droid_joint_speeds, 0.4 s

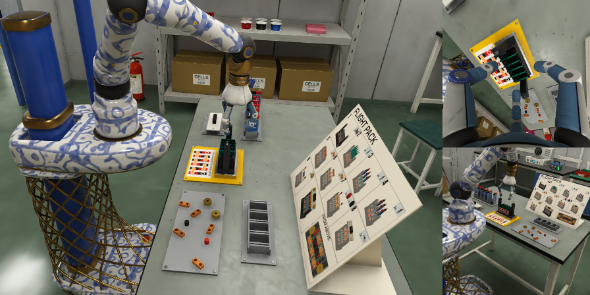R joints -119 -36 -106 114 -36 61 88, 447 -15 146, -3 5 -100, 53 -85 -6, 69, tips 0 -43 147, 36 22 146, -36 21 146. Torso joints 528. Base. Camera 440 -977 658, -3 85 -53, 100 6 4

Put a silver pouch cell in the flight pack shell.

[-0.42, -0.40, 0.19, -0.39, -0.25, 0.59, -1.30, 0.54, 0.000, 0.000, 0.000, 0.000, 0.000, 0.000, 0.000, 0.000, 0.000, 0.000, 0.000, 0.000, 0.000]
